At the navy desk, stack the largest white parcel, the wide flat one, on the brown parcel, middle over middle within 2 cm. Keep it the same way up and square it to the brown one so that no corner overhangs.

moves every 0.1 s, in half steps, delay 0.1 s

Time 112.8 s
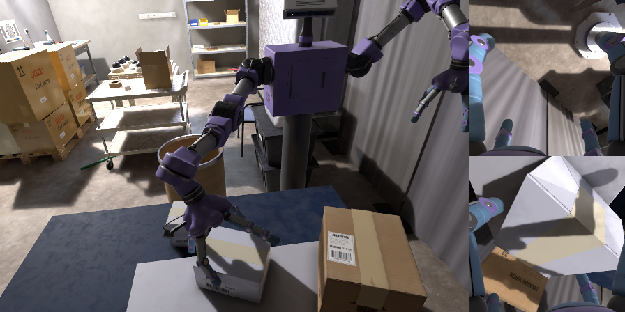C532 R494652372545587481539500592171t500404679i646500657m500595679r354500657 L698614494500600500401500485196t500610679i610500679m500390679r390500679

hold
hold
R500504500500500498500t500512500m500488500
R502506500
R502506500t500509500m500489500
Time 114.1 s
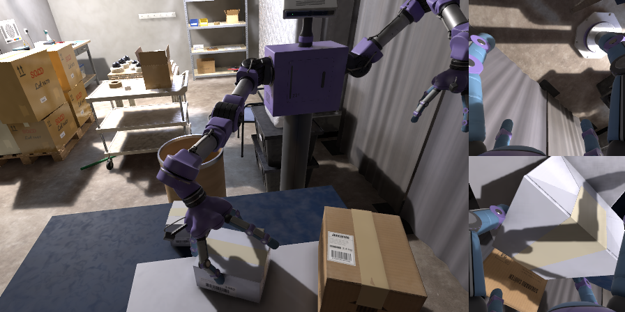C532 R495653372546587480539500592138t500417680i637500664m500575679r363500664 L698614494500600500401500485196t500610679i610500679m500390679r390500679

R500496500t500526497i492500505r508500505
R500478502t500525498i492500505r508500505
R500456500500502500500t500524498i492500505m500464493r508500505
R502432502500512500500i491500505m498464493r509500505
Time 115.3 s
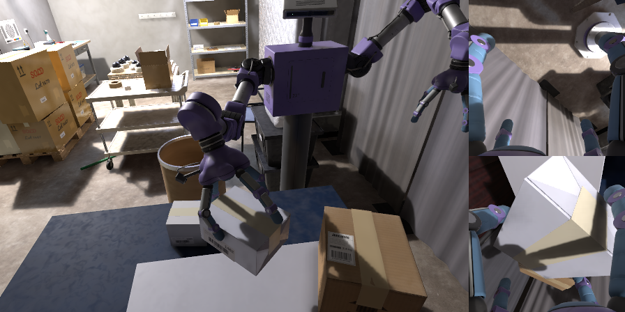C532 R505618372534587463574500567134t500419679i616500676m501573679r384500676 L698614494500600500401500485196t500610679i610500679m500390679r390500679

R572450495500536500500
R574458495500536500500
R578464492500538498500
R580470492500538500500
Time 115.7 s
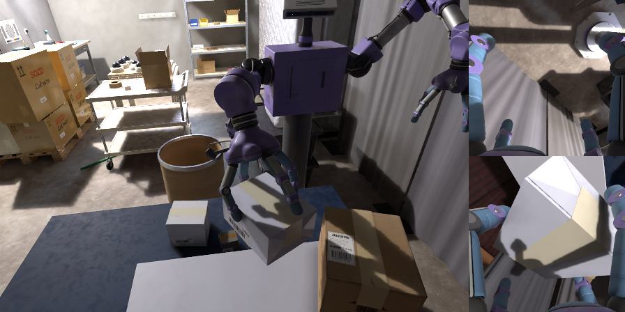C532 R520607371522587455590500544134t500419679i616500676m501573679r384500676 L698614494500600500401500485196t500610679i610500679m500390679r390500679

R582474492500536500500
R583478490500536500500
R585482489500536500500
R589486489500538500500
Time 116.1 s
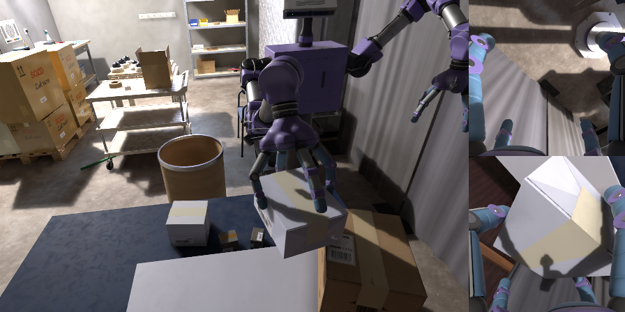C532 R536602369509587451599499517134t500419679i616500676m501573679r384500676 L698614494500600500401500485196t500610679i610500679m500390679r390500679

R593490488498538500500
R597498486498536500500i499500501m497465493r501500501
R601504483498536502500
R588510483498530502500
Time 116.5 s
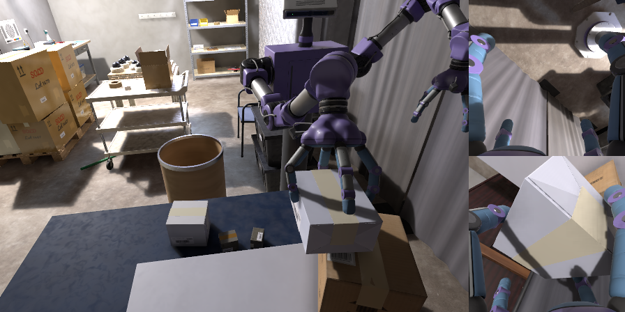C532 R556601366495587451599499488134t500419679i616500676m500573679r384500676 L698614494500600500401500485196t500610679i610500679m500390679r390500679

R571514485498522500500
R555518486500518498500
R542522486500512498500
R530526487498506500500
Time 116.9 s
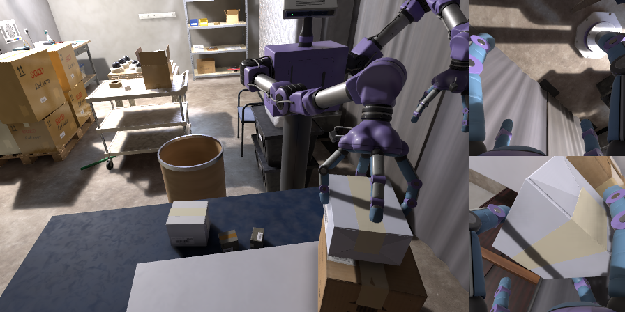C532 R573605362484587453595500468134t500419679i616500677m499573679r384500677 L698614493500600500401500485196t500610679i610500679m500390679r390500679

R515522492498504500500
R505510495
hold
Rm500465493
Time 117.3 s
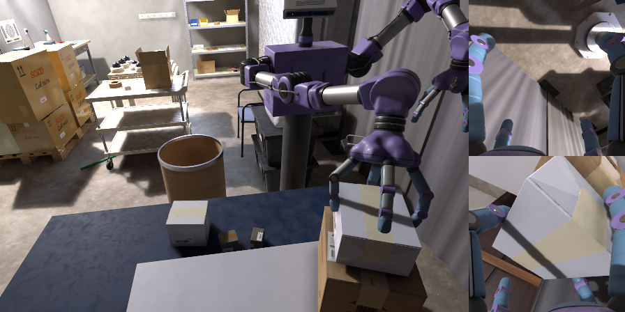C532 R576609360482587453594500465134t500419679i616500677m499573679r385500677 L698614493500600500401500485196t500610679i610500679m500390679r390500679

hold
R500500500
R500504500500498500500
R500506502
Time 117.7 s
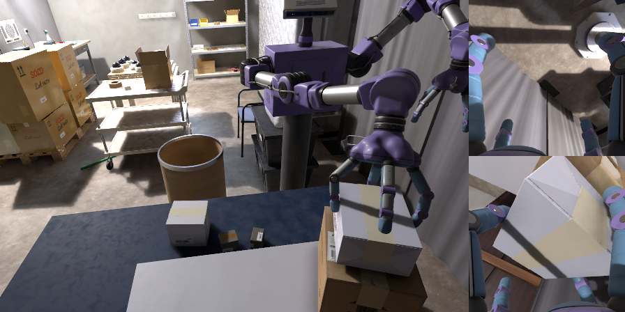C532 R576609360483587453594500465134t500419679i616500677m500573679r385500677 L698614494500600500401500485196t500610679i610500679m500390679r390500679

R500508502
R502506500
R500506500
R500504500
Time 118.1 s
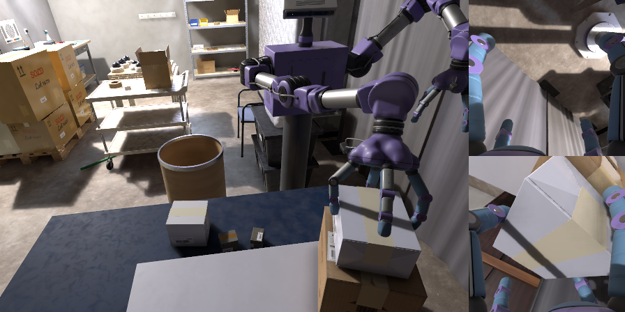C532 R576612360483587453594500466134t500419679i616500677m500573679r385500677 L698614494500600500401500485196t500610679i610500679m500390679r390500679

R500508502
R500510502
R500496500
hold
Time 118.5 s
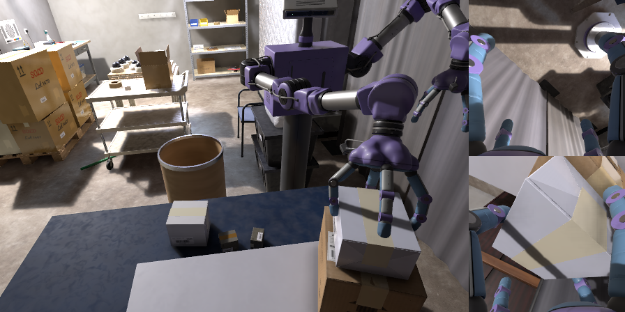C532 R576612360483586452594500466134t500419679i616500677m499573679r385500677 L698614494500600500401500485196t500610679i610500679m500390679r390500679

hold
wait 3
R500502500t500515499m500478497
Rt500503500m500496500
Rt500498500m500502500
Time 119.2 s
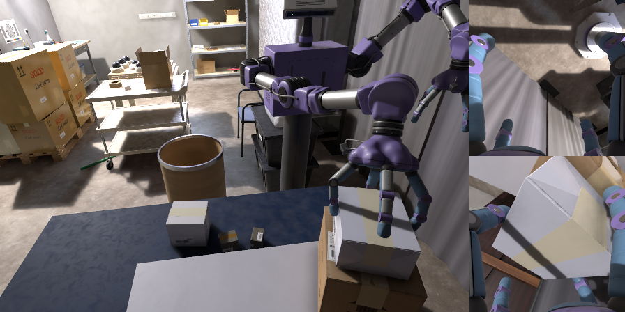C532 R576612360483587453594500466135t500419679i616500677m500574679r385500677 L698614494500600500401500485196t500610679i610500679m500390679r390500679

Rt500497500m500503500
Rt500492501i506500497m500510500r494500497
R502500502t500485501i517500491m500523500r483500491
R503486508t500484500i517500491m500520500r483500491
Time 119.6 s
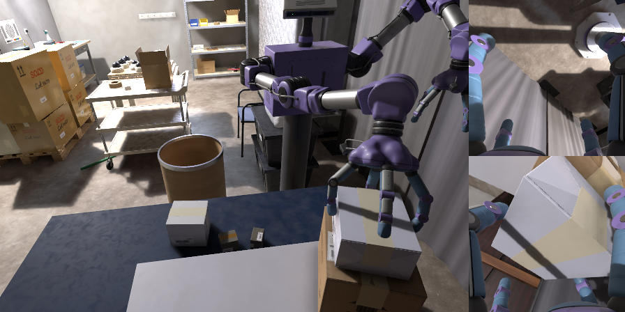C532 R576612360483587453594500466151t500411680i619500676m500582679r381500676 L698614494500600500401500485196t500610679i610500679m500390679r390500679

R507468517t500493499i516500490m500510499r484500490
R511446531t500502499i514500489r486500489
R514434542498500500500t500505500i512500491m500499500r488500491
R518424554494500503500t500503500r492500493
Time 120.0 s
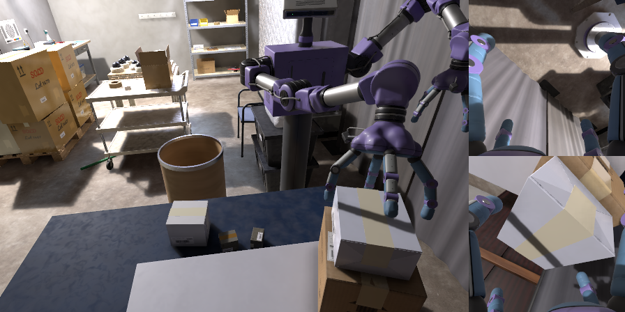C532 R578603365484586452594499466174t500403679i640500663m500596679r360500663 L698614494500600500401500485196t500610679i610500679m500390679r390500679

R521426562492500503500i504500497
R522430564492500503500
R519440558495502505500r499500499
R514454542497502505500
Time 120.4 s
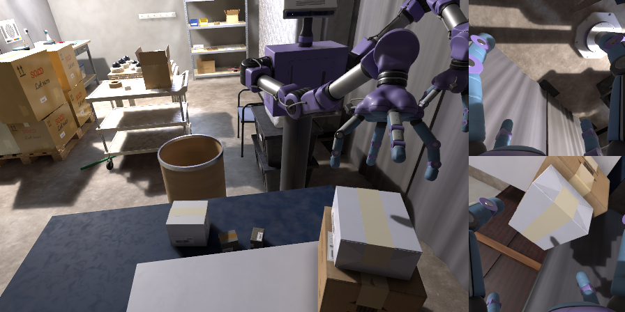C532 R582588378482583447594499467172t500404679i646500658m500596679r355500658 L698614494500600500401500485196t500610679i610500679m500390679r390500679

R510470527
R504486514
hold
R502500500
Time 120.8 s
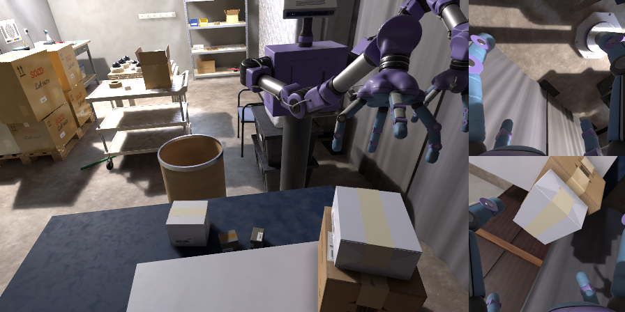C532 R584582383481582446594500466172t500404679i646500658m500596679r355500658 L698614494500600500401500485196t500610679i610500679m500390679r390500679

hold
hold
hold
hold
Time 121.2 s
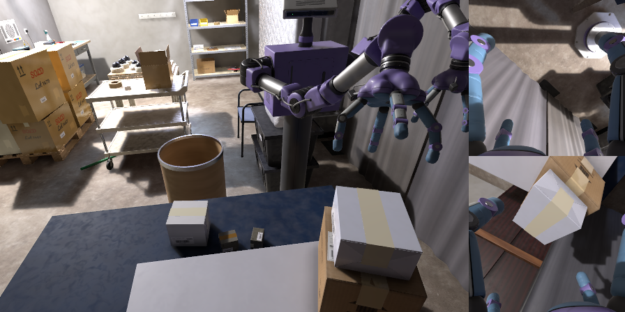C532 R584582383481582446594500466172t500404679i646500658m500596679r355500658 L698614494500600500401500485196t500610679i610500679m500390679r390500679

hold
hold
hold
hold
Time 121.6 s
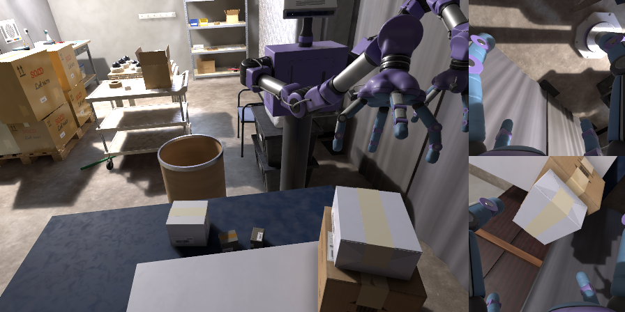C532 R584582383481582446594500466172t500404679i646500658m500596679r355500658 L698614494500600500401500485196t500610679i610500679m500390679r390500679

hold
hold
hold
hold
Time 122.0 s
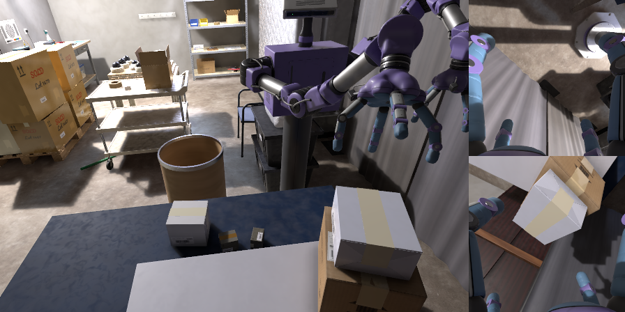C532 R584582383481582446594500466172t500404679i646500658m500596679r355500658 L698614494500600500401500485196t500610679i610500679m500390679r390500679

done
